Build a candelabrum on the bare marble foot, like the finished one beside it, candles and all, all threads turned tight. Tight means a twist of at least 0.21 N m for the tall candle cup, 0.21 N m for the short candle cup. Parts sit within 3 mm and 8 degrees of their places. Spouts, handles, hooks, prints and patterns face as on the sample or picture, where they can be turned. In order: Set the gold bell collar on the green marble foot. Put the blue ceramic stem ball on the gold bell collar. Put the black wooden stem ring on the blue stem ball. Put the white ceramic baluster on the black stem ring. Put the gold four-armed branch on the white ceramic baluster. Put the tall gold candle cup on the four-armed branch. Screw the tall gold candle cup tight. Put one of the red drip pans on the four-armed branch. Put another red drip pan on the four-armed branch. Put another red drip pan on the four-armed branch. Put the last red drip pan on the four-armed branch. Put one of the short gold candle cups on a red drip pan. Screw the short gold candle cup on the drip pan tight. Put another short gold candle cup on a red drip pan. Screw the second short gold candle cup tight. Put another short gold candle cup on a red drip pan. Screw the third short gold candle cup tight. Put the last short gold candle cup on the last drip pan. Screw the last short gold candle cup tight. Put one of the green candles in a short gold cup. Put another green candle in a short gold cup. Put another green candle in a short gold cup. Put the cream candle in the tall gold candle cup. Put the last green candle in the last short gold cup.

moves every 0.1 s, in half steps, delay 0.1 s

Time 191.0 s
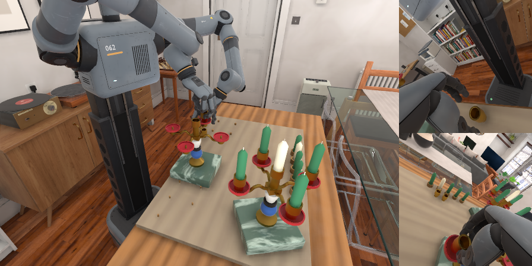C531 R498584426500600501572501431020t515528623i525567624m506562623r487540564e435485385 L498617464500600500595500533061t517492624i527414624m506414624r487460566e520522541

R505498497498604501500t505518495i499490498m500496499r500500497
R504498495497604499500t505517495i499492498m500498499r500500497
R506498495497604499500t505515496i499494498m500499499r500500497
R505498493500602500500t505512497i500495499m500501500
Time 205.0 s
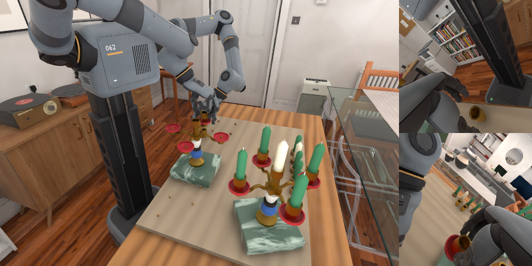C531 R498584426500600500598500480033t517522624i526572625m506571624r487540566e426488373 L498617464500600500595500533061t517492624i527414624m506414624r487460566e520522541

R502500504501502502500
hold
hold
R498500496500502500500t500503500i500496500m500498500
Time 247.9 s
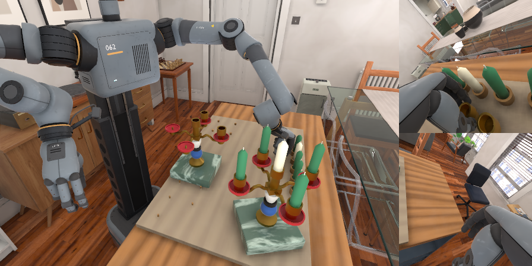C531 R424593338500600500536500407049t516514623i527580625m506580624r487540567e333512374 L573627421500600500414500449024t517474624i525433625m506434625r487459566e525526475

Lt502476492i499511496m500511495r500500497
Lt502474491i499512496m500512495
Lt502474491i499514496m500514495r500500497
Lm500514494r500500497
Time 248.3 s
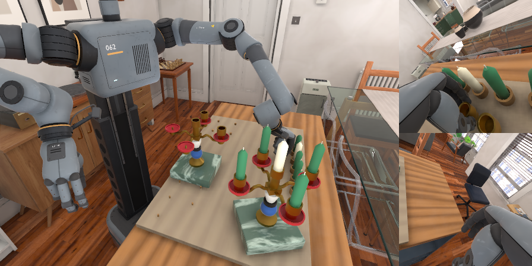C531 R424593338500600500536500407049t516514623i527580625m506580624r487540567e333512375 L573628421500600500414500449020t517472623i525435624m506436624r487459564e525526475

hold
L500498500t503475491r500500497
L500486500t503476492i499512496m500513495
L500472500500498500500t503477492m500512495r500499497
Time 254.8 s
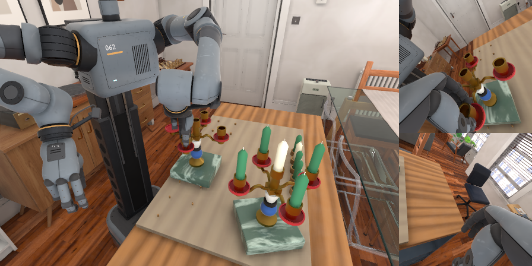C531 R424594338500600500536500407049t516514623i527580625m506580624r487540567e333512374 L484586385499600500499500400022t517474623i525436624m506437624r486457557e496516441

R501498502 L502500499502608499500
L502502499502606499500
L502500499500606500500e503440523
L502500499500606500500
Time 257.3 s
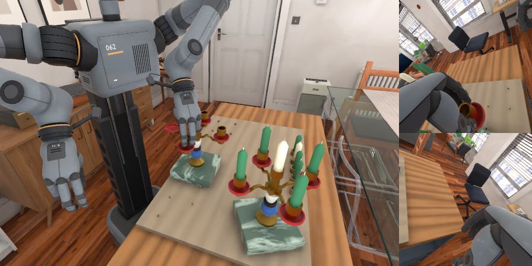C531 R424593338500600500536500407049t516514623i527580625m506580624r487540567e333512375 L484586385500600501461499592028t517476623i525432625m506433625r486457556e513489473

L501496497499396498500t500501500
L502496499499394498500i500499500m500497500r500501505e444502430
L502498499500394500500m500498500r500503506
L502500499500394500500r500502508
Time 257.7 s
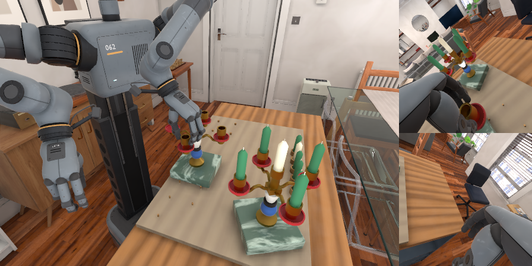C531 R424593338500600500536500407049t516514623i527580625m506580624r487540567e333512374 L484585385500600500408500539032t516478623i526429625m506430625r487458558e502487459

L501502502500396500500
L501500502500396500500r500500504
L501500502500396500500
L501500502498396501500r500500502e480548465
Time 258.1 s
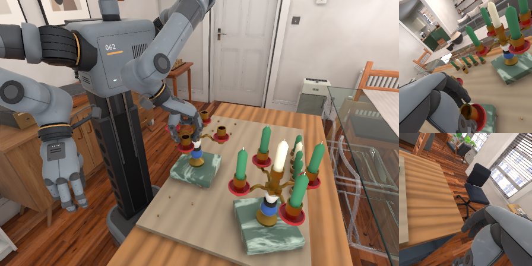C531 R424593338500600500536500407049t516514623i527580625m506580624r487540567e333512374 L484585385500600500408500461033t517478623i526429625m506429625r487460565e494495447

L501502502498396501500
L501502502498396501500
L501500502498396501500
L503500501498398501500
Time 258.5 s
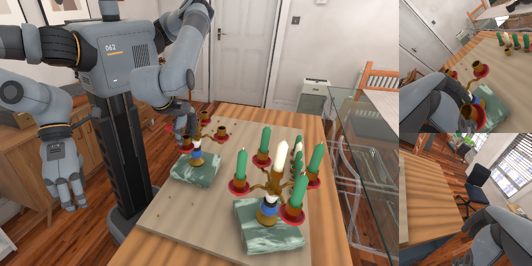C531 R424593338500600500536500407049t516514623i527580625m506580624r487540567e333512375 L484585385500600500464500407033t517478623i526429625m506429625r487460567e492507441

L501502502499398503500
L501502502499396503500
L501500502500394500500
L501500502500396500500e555504542
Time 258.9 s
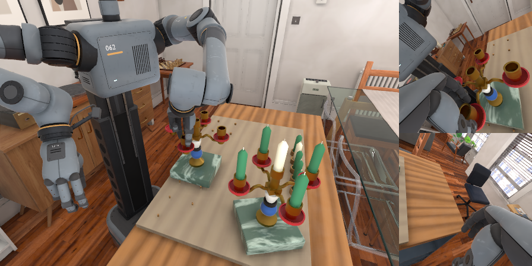C531 R424593338500600500536500407049t516514623i527580625m506580624r487540567e333512375 L484585385500600500541500409033t517478623i526429625m506429625r487460567e498516443

L499500503498396501500
L499500503498396501500
L498498501498396501500
L500498500498396501500
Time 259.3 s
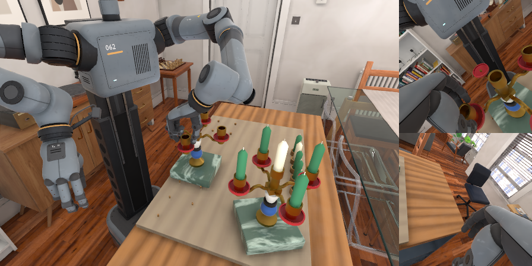C531 R424593338500600500536500407049t516514623i527580625m506580624r487540567e333512374 L484586386501600501594500465033t517478623i526429625m506429625r487460567e511516454

L498498501496396502500
R497500499 L497498499496396500500e537462582
L497498499497396499500
L496498502497396499500
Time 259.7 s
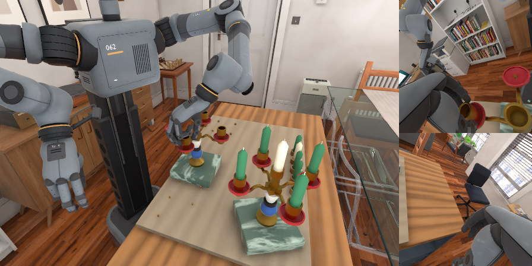C531 R424593338500600500536500407049t516514623i527580625m506580624r487540567e333512374 L484586385500600501591499542033t517478623i526429625m506429625r487460567e521511471

L496498500496396500500
L496498500496404500500
L498498501498440501500
L498498501498478501500
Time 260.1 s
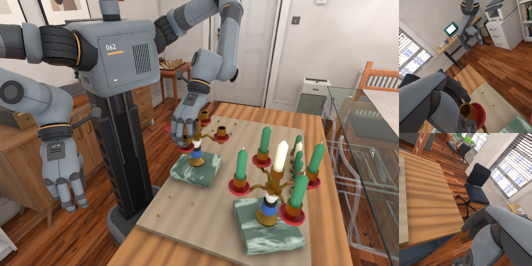C531 R424593338500600500536500407049t516514623i527580625m506580624r487540567e333512375 L483585385500600500539500592033t517478623i526429625m506429625r487460567e518493478

hold
R505498502
hold
hold
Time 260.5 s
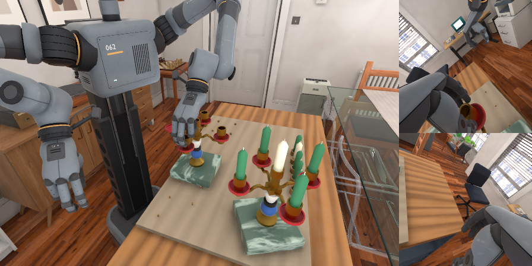C531 R425593338500600500536500407049t516514623i527580625m506580624r487540567e333512375 L483585385499600500535500594033t517478623i526429625m506429625r487460567e515489478

L500500500501502497500t500495500i500505500m500505500
L500502500501508497500
L500502500500522500500i500505500m500505500
L503500501500542500500t501500500i500501500m500501500
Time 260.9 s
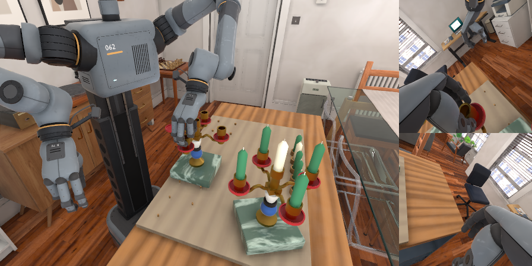C531 R424593338500600500536500407049t516514623i527580625m506580624r487540567e333512374 L483586385501600500540499592025t516475623i525433625m506433625r487460567e516490478

L505500502500570500500t501493498i500503499m500503498r500500499
L503502501502592499500t501482495i499508497m500508496r500500497e526584480
L501502502502602499500t502475492i499514496m500512495
L499500503502606499500i499515495r500500497
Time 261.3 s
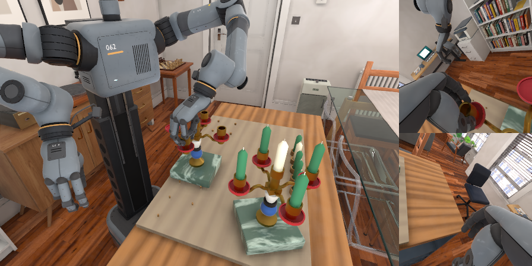C531 R425593338500600500536500407049t516514623i527580625m506580624r487540567e333512374 L484586385501600500583499556021t517471623i525433624m506434624r487460565e523506477

L499500503502606499500t502476492i499516495m500512496r500500497
L499500503502604499500t502477493i499515496r500500497
L502500504502606499500t502478493i499514496m500510496r500500497
L502500504502606499500t502480494i499512497m500509497r500500497
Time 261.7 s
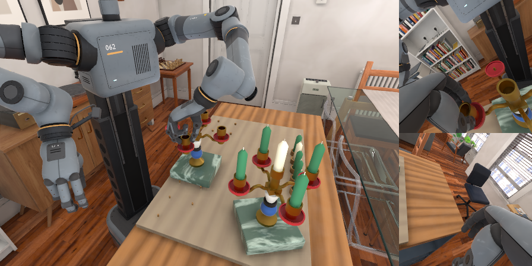C531 R424593338500600500536500407049t516514623i527580625m506580624r487540567e333512374 L484586385500600499598500480020t517471623i525434624m506435624r487460561e517516462

L502502504503604496500t502483495i499510497m500508497
R501500502 L503502505503604496500t501486496i499508498m500506498r500499497e432498438
L503500505501604497500t501488497i499507498
L505500504501604497500t501489497m500505498
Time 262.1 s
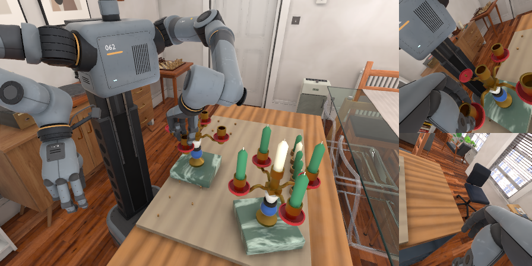C531 R424594338500600500536500407049t516514623i527580625m506580624r487540567e333512374 L484586385500600500554500416021t516472623i525434624m506435624r487459558e504518446

L505500504501606497500m500504499r500499499
L504500503501606497500
L505500502501606497500t502486497m500504499r500498499e473448496
L505500502501604497500t502485496i499507498m500505498
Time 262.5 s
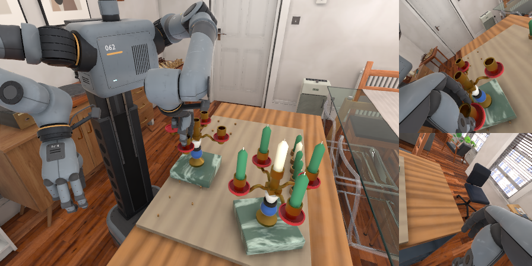C531 R424593338500600500536500407049t516514623i527580625m506580624r487540567e333512374 L484586385500600499478499403022t516473623i525435624m506435624r487458557e494513441

L505500502501604497500
L504500503502606499500
L504500503502606499500
L505500502500604500500
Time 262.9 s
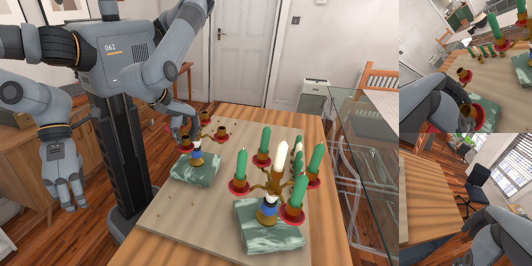C531 R424593338500600500536500407049t516514623i527580625m506580624r487540567e333512374 L484586385500600500415500448021t516473623i525435624m506436624r486457556e492501444

L504500503500604500500
L504500503499604498500e529454553
L503500501500606500500
L503500501500606500500
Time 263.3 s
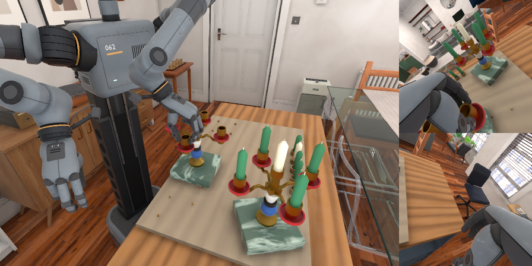C531 R424593338501600500536500407049t516514623i527580625m506580624r487540567e333512374 L484586385501600500403501524021t517473623i525435624m506436624r486457556e498491453

R500500500 L503500501500604500500
L503500501500602500500
L501500502500596500500e550506567
L502500504501586502500e538506557
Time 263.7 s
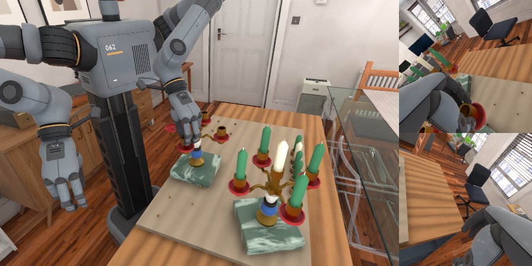C531 R424593338501600500536500407049t516514623i527580625m506580624r487540567e333512375 L484586385501600501448500585021t517473623i525435624m506436624r486457556e509488467

R502500499 L503500501499566503500
L503500501499534503500t500485496i499508498e515506521
Lt500484496
Li499509498
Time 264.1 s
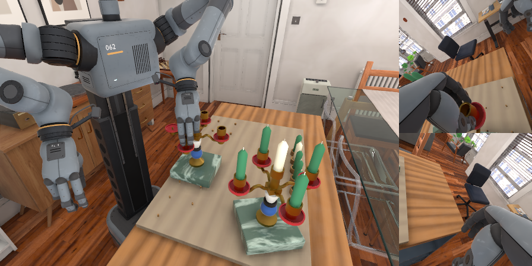C531 R424593338500600500536500407049t516514623i527580625m506580624r487540567e333512375 L484586385501600501485499599021t518472623i525434624m506435624r486457556e514489475

hold
Lt500491498i500505499m500503499
L501498502500498500500t500499500i500501500m500501500
Lt500501500i500499500m500499500
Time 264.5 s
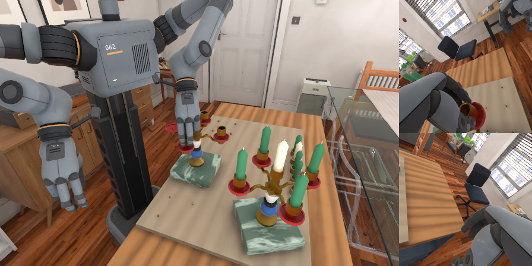C531 R424593338500600500536500407049t516514623i527580625m506580624r487540567e333512375 L484586385501600501485499599022t517473623i525434625m506435624r486457556e514489475

L501498502500496500500t500502500i500498500m500498500
R503500501 L501498502498486501500t500502500i500498500m500498500
L501500502499470503500t500502500i500497500m500497500
L498500501499448503500t500502500
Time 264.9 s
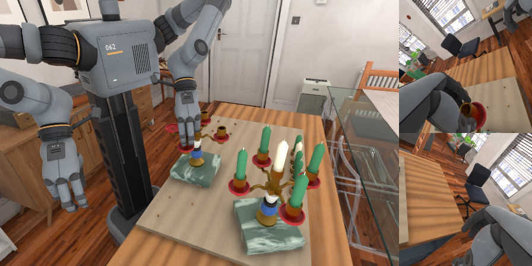C531 R425593338500600500536500407049t516514623i527580625m506580624r487540567e333512374 L484586385502600501477500597027t517475623i525431625m506433624r486457556e513488475

L497500499498420501500
R497500499 L496498497498402501500m500498500r500501503e444488434
L498498496498396501500t500501500i500499500m500498500r500502506
L499500498498394501500r500503507
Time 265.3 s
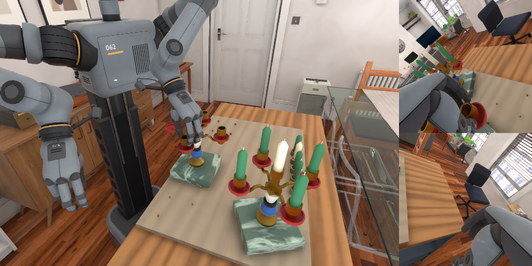C531 R424593338500600500536500407049t516514623i527580625m506580624r487540567e333512374 L484586385500600500425500566030t517477623i526430625m506430624r486457558e505485465

L500500500498394501500t500501500r500502506
L501502502500394500500
L501502502500394500500r500500502e461538446
L501502502500396500500
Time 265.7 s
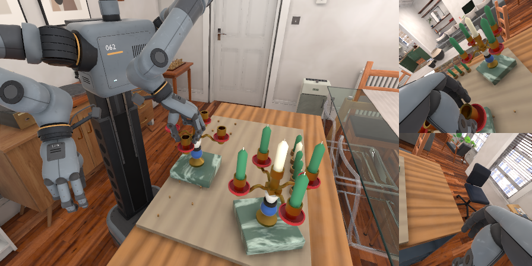C531 R424593338500600500536500407049t516514623i527580625m506580624r487540567e333512374 L484586385500600500400500492032t517478623i526429625m506429624r487460564e495490451

L500500500498396501500
L501500502498396501500
L504500503499396503500r500500501
L502502504499396503500
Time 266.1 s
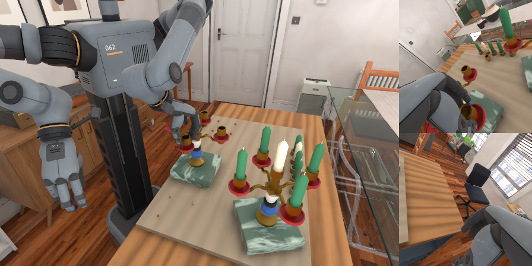C531 R424593338500600500536500407049t516514623i527580625m506580624r487540567e333512375 L484585385501600500436500423033t517478623i526429625m506429624r487460565e491501443

L501502502498396501500r500500501
L500500500500398500500r500500501
L501500502498398501500e530530510
L501500502498396501500m500499500
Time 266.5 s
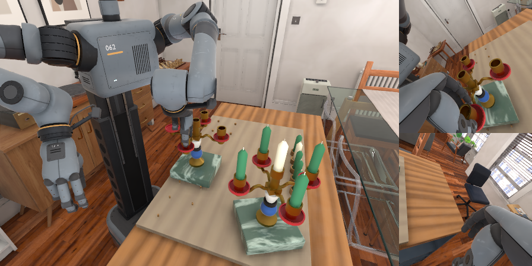C531 R424593338500600500536500407049t516514623i527580625m506580624r487540567e333512375 L484586386500600500510500401033t517478623i526429625m506429624r487460566e494513441

L501500502498396501500
L501500502498396501500
L501500502498396501500
L498500501498396501500
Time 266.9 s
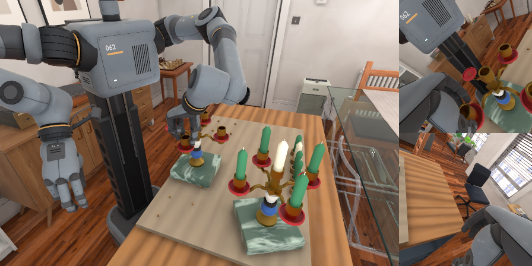C531 R424593338500600500536500407049t516514623i527580625m506580624r487540567e333512375 L484586386501600501578500437033t517478623i526429625m506428624r487460567e505516448

L498500501496396502500e562474583
L498498501496396502500
L498498501497396499500
L496498500497396499500
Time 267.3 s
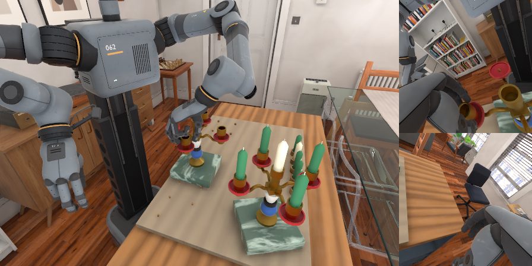C531 R424593338500600500536500407049t516514623i527580625m506580624r487540567e333512375 L484586386500600501599499512033t517478623i526429625m506428624r487460567e518512464

L497498499496394500500
L497498499496394500500
L496498500496396500500
L496498500496418500500
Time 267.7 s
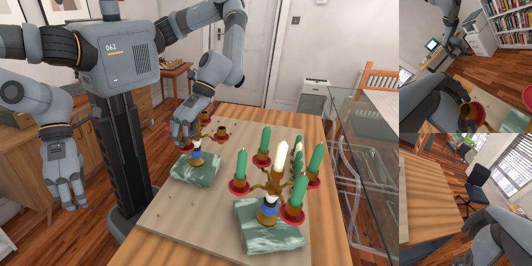C531 R425593338500600500536500407049t516514623i527580625m506580624r487540567e333512374 L484586385500600501560499580033t517478623i526429625m506428624r487460567e521500477

R497500499 L496496502497458499500
L498498501
hold
L504502503
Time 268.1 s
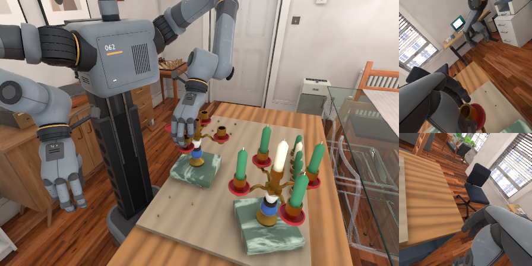C531 R424593338500600500536500407049t516514623i527580625m506580624r487540567e333512375 L483586385500600500535499594033t517478623i526429625m506428624r487460567e514488477

Lt500495500i499506500m500505500
L498500501498504501500
R500500500 L497502499498514501500
L500502500500530500500t500499500m500501500
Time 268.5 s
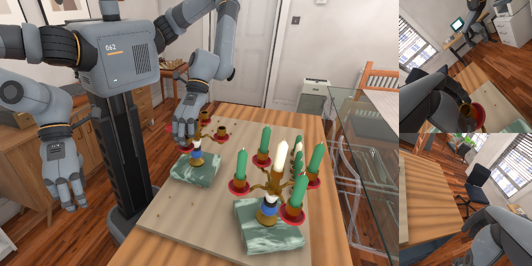C531 R424593338500600500536500407049t516514623i527580625m506580624r487540567e333512375 L483586385500600500538500593025t517474623i525433625m506432624r487460567e515489477

L503500501502552499500t500493498i500505498m500503499r500500499
L504502500501580497500t501484495i499509497m500507497r500500497
L503502501500598500500t502476492i499513496m500511496e519576470
L503500501500604500500i499514496r500500497
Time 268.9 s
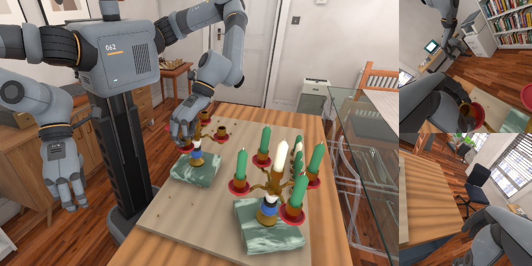C531 R425593338500600500536500407049t516514623i527580625m506580624r487540567e333512374 L483586386501600500576499565022t518472623i525434624m506434624r487460565e521502478

L502500499502604499500t502477493i499515496m500511496r500500497
L500500500502604499500t502478493r500500497
L501500502501604497500t502480494i499513496m500510497r500500497
L501500502501606497500t502482495i499511497m500508497r500500497
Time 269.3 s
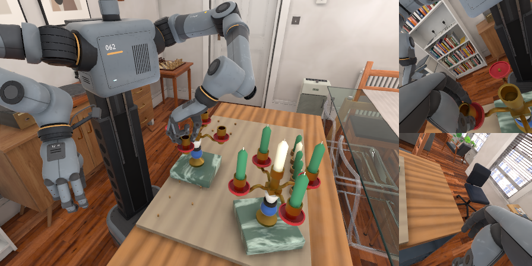C531 R424593338500600500536500407049t516514623i527580625m506580624r487540567e333512374 L484586386500600499600500492021t517472623i525435625m506434624r487460561e518513465

L501500502503606496500t502485496i499509497m500507498
L501500502503604496500t502487497i499508498m500506498r500499498
L501500502501604497500t502488497m500505498r500499498
L501500502501606497500t502489497i499507498
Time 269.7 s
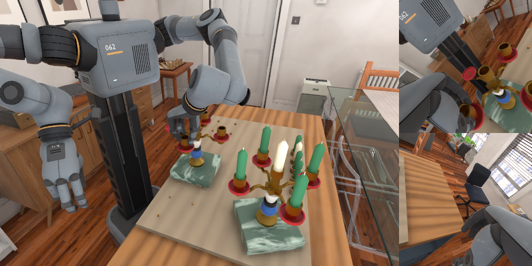C531 R424594338500600500536500407049t516514623i527580625m506580624r487540567e333511374 L484586385500600499564500423021t516473623i525435625m506434624r487459558e506517448

L501500502501606497500i500506498m500504498r500499499e443474464
L501502502501604497500t501490498i500505499m500503499
L501500502501604497500r500499499
L501500502502604499500t502486496i500506498m500504499
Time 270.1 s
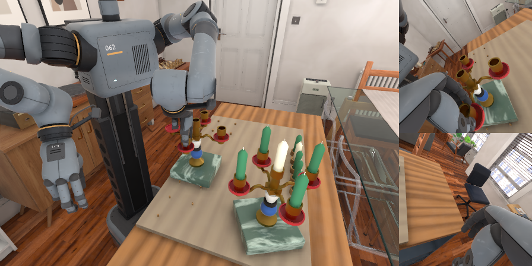C531 R424594338500600500536500407049t516514623i527580625m506580624r487540567e333512374 L484586385500600499489499401022t516474623i525436625m506435623r487458557e494512441

L501500502502604499500t502484496i499507498
L501500502502606499500t502485496
L501500502500606500500
L501500502500604500500e511442535
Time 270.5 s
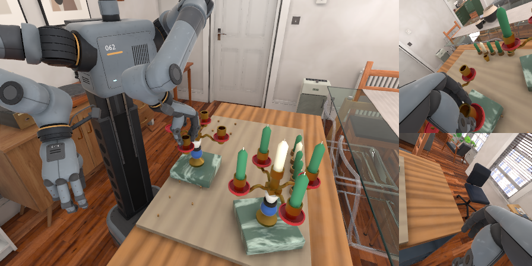C531 R424594338500600500536500407049t516514623i527580625m506580624r487540567e333512374 L484586385500600500421500438022t517474623i525436624m506435624r486458556e491502443

L502500504500604500500
L502500504500604500500
L501500502500604500500t501486497i500506498
L502500504500604500500m500503499
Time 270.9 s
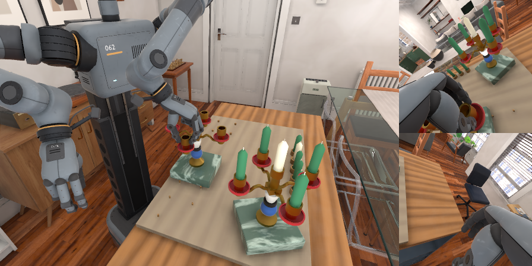C531 R424593338501600500536500407049t516514623i527580625m506580624r487540567e333512374 L484586385500600500401500513022t517474623i525436625m506435624r486458556e496491451

L502500504500606500500t500487497e547476566
L502500504500606500500
L502500504500598500500
L502500504501588502500
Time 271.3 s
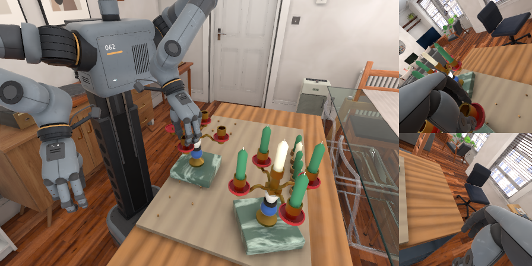C531 R424593338501600500536500407049t516514623i527580625m506580624r487540567e333512374 L483586385501600500439500580022t518473623i525435625m506435624r486458556e505486465

R500498500 L502500504501580502500e537512551
L501500502499554503500
L501500502497522504500t500487496i499509497m500505498
R501500502
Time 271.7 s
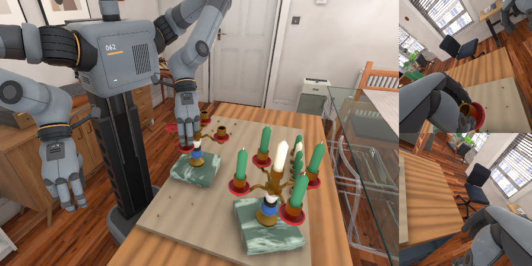C531 R424593338500600500536500407049t516514623i527580625m506580624r487540567e333512375 L483586385501600500484500599022t517472623i525434625m506434624r486458556e513488474

Li499509498m500506498
hold
L501498502500498500500t500494499i500504499m500502499
Lt500501500i500500499m500499500
L501498502i500499500m500499500
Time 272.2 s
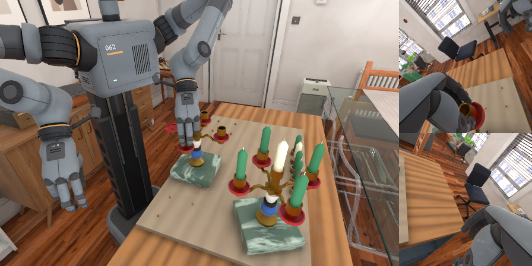C531 R424593338500600500536500407049t516514623i527580625m506580624r487540567e333512375 L483586385502600500485500599022t517472623i525434625m506434624r486458556e514488475

L501498502499494503500t500502500i500498500m500498500
L501498502499482503500t500502500i500498500m500498500e486486489
L500498500498464501500t500503500i500497500m500497500
L497500499501438502500t500502500m500498500
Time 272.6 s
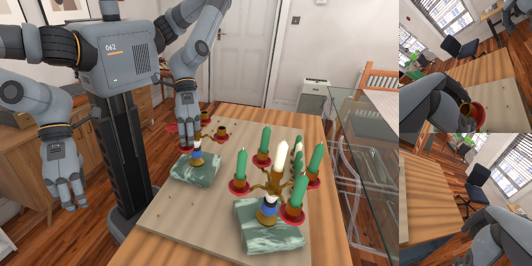C531 R424593338500600500536500407049t516514623i527580625m506580624r487540567e333512375 L484586386501600500479500598027t517474623i525431625m506432624r486458556e512487474

L497500499499412503500
L499498498498398501500r500501502
L501500497498396501500t500501500m500499500r500501505e442504431
L502500499499396503500i500499500r500501505
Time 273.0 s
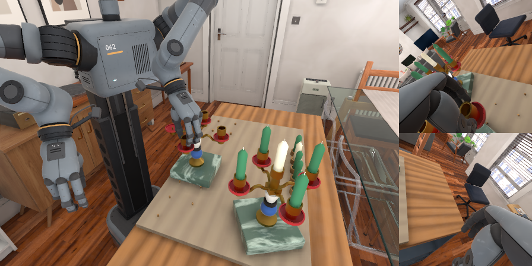C531 R424593338500600500536500407049t516514623i527580625m506580624r487540567e333512374 L484586385500600500427500569030t517476623i526429625m506430624r487458557e504485464

L500500500501394502500t500501500r500501505
L500500500500394500500r500501505
L500502500500394500500
L501502502501394502500r500500502
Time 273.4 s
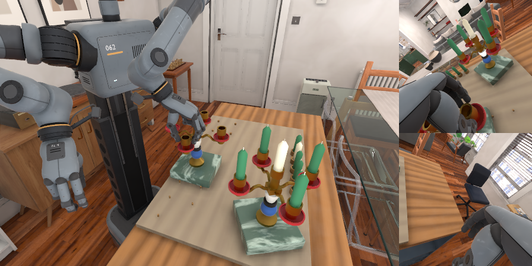C531 R424593338500600500536500407049t516514623i527580625m506580624r487540567e333512375 L484586385500600499400500496032t517477623i526429625m506429624r487459563e494490450

L502502504499396503500e484550463
L503502501498396501500
L501500502498396501500
L501500502499396503500
